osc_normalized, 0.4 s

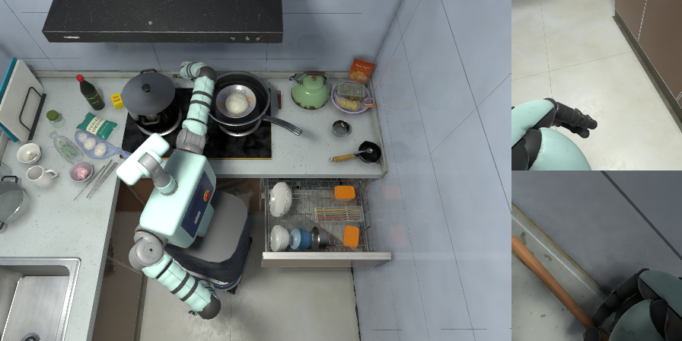R 320 -767 855, 1 2 -100, 23 -97 -1, 0, tips 15 31 90, 16 47 91, 6 37 57. L -61 329 579, 62 -10 -78, 41 -80 43, 81, tips 13 10 103, 18 -89 104, 3 -89 105. Base. Camera -406 353 2390, 13 -40 -91, -95 -31 0

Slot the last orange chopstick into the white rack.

[0.001, 0.063, 0.523, 0.116, -0.181, -0.073, 1.00, 0.000, 0.000, 0.000, 0.000, 0.000, 0.000, 0.000, 0.000, 0.000, 0.000, 0.000, 0.000, 0.000, 0.000, 0.000, -1.00, 0.000, 0.000, 0.000, 0.000, 0.000, 0.000, 0.000, 0.000, 0.000, 0.000, 0.000, 0.000]
